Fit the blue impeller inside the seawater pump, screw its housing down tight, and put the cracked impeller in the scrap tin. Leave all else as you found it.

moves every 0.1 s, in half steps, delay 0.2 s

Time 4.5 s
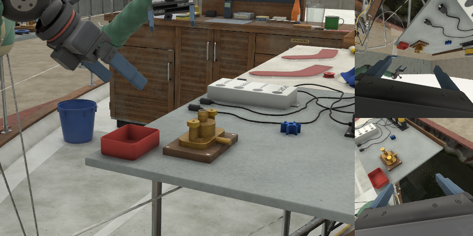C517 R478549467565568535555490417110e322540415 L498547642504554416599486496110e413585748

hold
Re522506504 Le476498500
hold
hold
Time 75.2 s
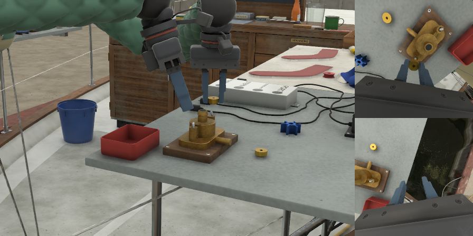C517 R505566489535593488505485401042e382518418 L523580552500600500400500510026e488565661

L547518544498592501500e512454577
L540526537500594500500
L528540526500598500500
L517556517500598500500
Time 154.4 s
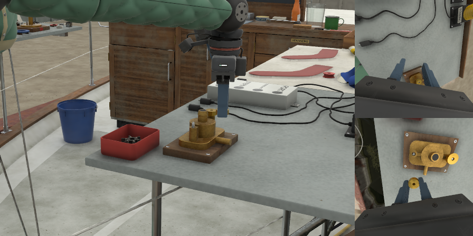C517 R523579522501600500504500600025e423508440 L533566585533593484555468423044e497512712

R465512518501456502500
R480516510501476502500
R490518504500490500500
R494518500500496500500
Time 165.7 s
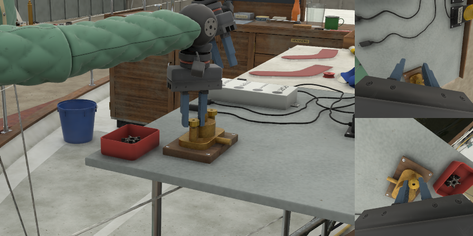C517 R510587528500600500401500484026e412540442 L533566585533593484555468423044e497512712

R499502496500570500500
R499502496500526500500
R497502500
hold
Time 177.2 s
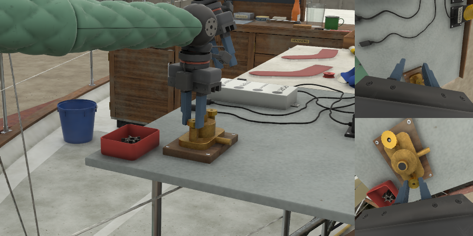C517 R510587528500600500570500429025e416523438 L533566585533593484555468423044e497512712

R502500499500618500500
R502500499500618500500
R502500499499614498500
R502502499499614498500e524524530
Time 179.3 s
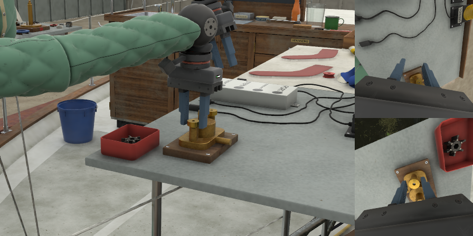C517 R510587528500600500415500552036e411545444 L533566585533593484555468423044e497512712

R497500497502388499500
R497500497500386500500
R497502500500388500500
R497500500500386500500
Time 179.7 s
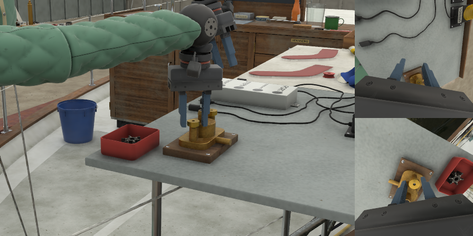C517 R510587528500600500403500475036e412539442 L533566585533593484555468423044e497512712

R497502500500388500500
R499500498500388500500
R499500498502386499500e536464514
R497500497502388499500
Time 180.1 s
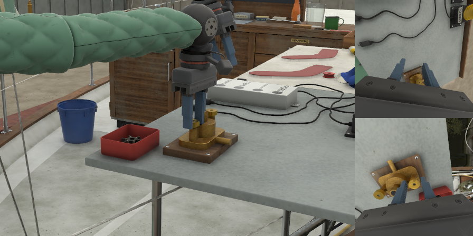C517 R510587528500600500453500412036e414533440 L533566585533593484555468423044e497512712

R497500497500386500500
R497500497500388500500
R499502498500386500500
R499502498500388500500
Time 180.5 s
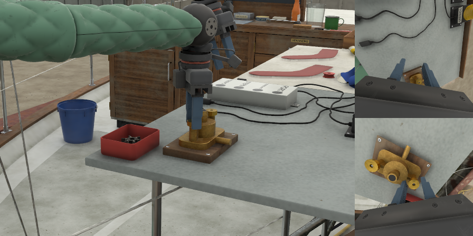C517 R510587528500600500532500405036e415526438 L533566585533593484555468423044e497512712

R497500500500388500500
R496500498502388499500
R497500497502388499500
R497502497500388500500
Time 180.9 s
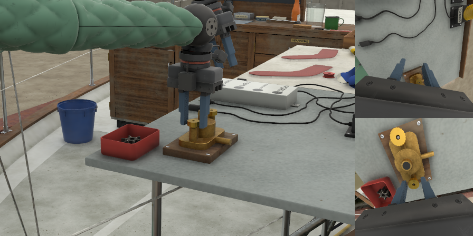C517 R510587528500600500591500459036e417522438 L533566585533593484555468423044e497512712

R499500498500386500500
R500500500500386500500
R499502498500386500500e537474524
R496502498500386500500
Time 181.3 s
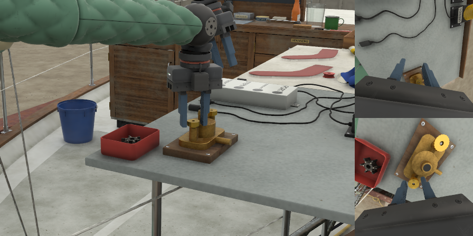C517 R510587528500600500592499538036e417518437 L533566585533593484555468423044e497512712

R497498497500388500500
R497500500500386500500
R499500498500394500500
R499502498500434500500
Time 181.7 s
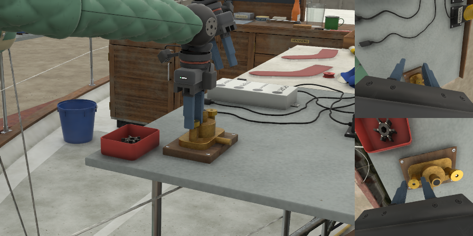C517 R510587528500600500534500594036e418513437 L533566585533593484555468423044e497512712

R499502498500474500500
hold
R497500497500500500464
hold
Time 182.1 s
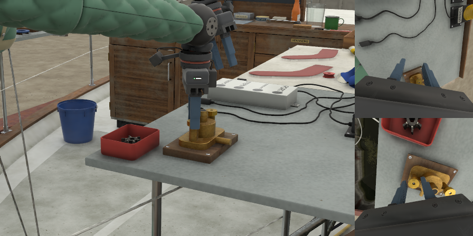C517 R510587528500600500495500600036e419511437 L533566585533593484555468423044e497512712

hold
hold
R499502498500508500500
R499502498500546500500
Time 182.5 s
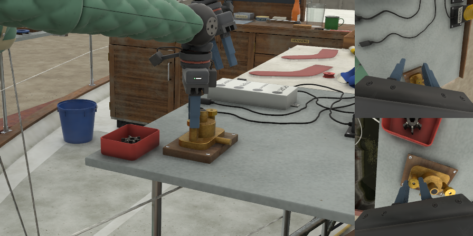C517 R510587528500600500495500600025e419511437 L533566585533593484555468423044e497512712

R499502498500588500500
R497502500500608500500
R497502500500614500500e527512524
R497502500500616500500
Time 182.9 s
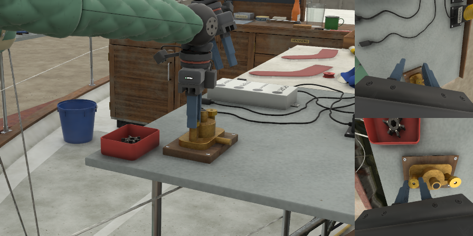C517 R510587528500600500536500593025e419513437 L533566585533593484555468423044e497512712

R497502500500612500500
R497502500500616500500
R497502500500614500500
R498502501500614500500
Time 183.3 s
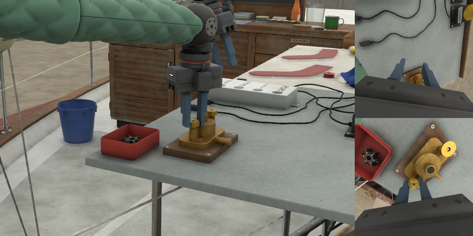C517 R510587528500600500593500536025e418516437 L533566585533593484555468423044e497512712

R500502500500614500500
R500502500500614500500
R500502500502616499500
R500502500502614499500e522520526
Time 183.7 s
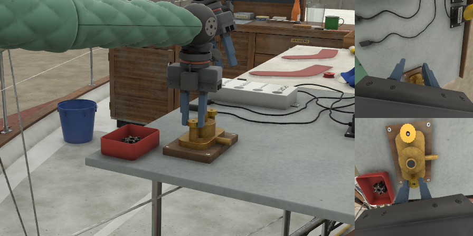C517 R510587528500600500590500456025e417521437 L533566585533593484555468423044e497512712

R500502500500614500500
R500502500500614500500
R502502499502614499500
R502502499502616499500
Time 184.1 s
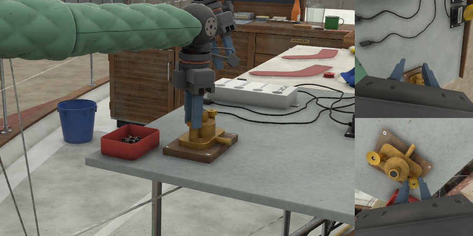C517 R510587528499600500528500404025e416525438 L533566585533593484555468423044e497512712

R502502499499616498500
R502502499499616498500
R502502499500614500500e524524530
R500502497500614500500
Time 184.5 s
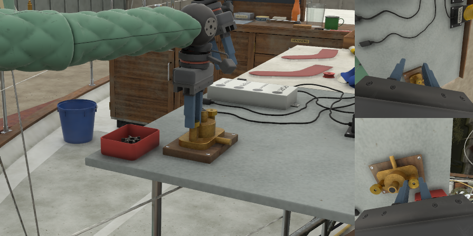C517 R510587528500600500448500415025e414532440 L533566585533593484555468423044e497512712

R500502497499610498500
R500502497499596498500
R500502497500576500500
R500502497500558500500
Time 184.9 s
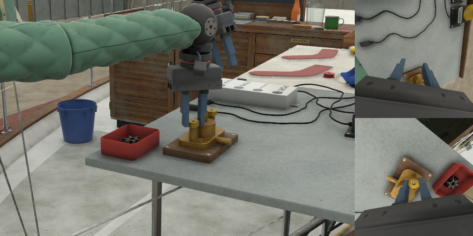C517 R510587528500600500402500479025e413537441 L533566585533593484555468423044e497512712

R500502497500544500500
R500502497500526500500
hold
hold
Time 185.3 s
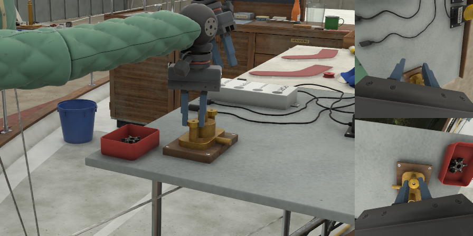C517 R510587528500600500401500516025e412541443 L533566585533593484555468423044e497512712

R497500500500500500500
hold
hold
hold
hold
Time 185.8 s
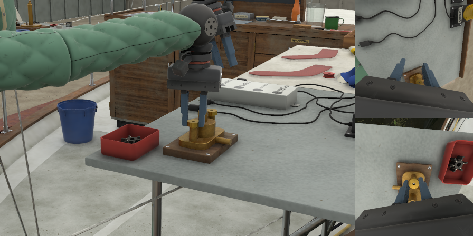C517 R510587528500600500402499518025e412542443 L533566585533593484555468423044e497512712

hold
hold
hold
R497500500500500500511
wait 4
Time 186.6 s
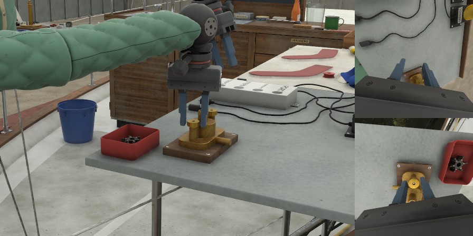C517 R510587528500600500402500518036e412542443 L533566585533593484555468423044e497512712

R497488497502502499500
R499464496502502499508
R498442486499488496500
R496426471496468493500
R492436451494448490500
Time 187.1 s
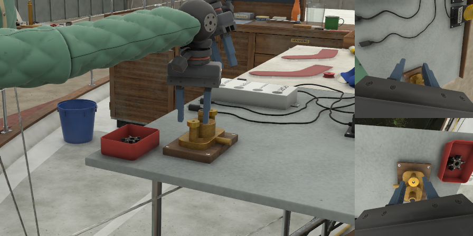C517 R510584528500600501402500519044e412540442 L533566585533593484555468423044e497512712

R490462434490430485500
R489484427487418485500
R489488424484414485500
R489490424480414486500
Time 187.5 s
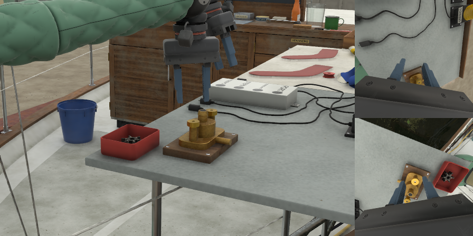C517 R509571519508600497402507484044e407531434 L533566585533593484555468423044e497512712

R489490424477414486500e476454473
R490492429474418488500
R489490427472420490500
R491492436475430490500
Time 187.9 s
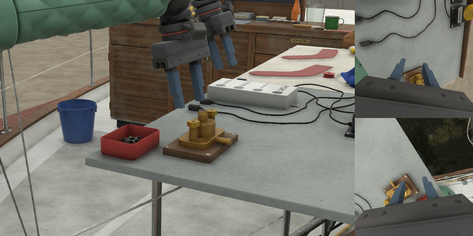C517 R507569504522597492431510429044e395523424 L533566585533593484555468423044e497512713

R492494451481446493500
R495496470486468496500
R498500486493486498500
hold
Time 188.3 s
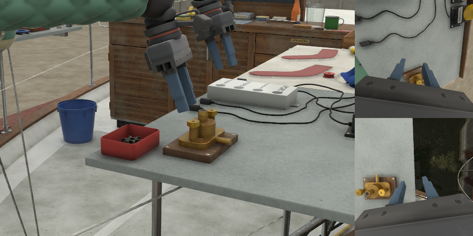C517 R505566491533594489475498403044e384516418 L533566585533593484555468423044e497512713

hold
hold
hold
hold
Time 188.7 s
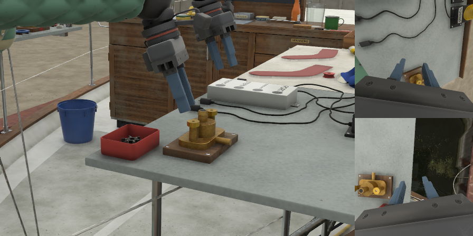C517 R506566489535593488481495402044e383515417 L533566585533593484555468423044e497512713

hold
hold
hold
hold
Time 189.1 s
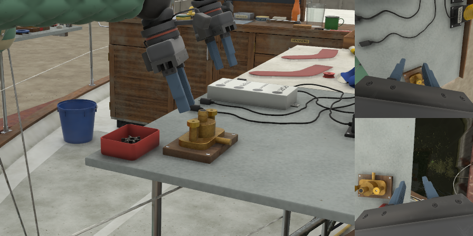C517 R505566489535593488480495402044e383515417 L533566585533593484555468423044e497512712

hold
hold
hold
hold
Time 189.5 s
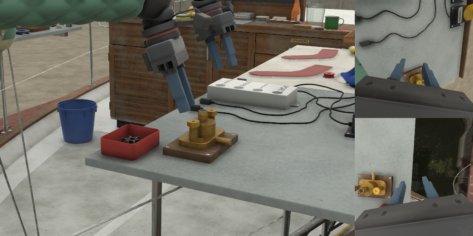C517 R505566489535593488480495402044e383515417 L533566585533593484555468423044e497512712

done
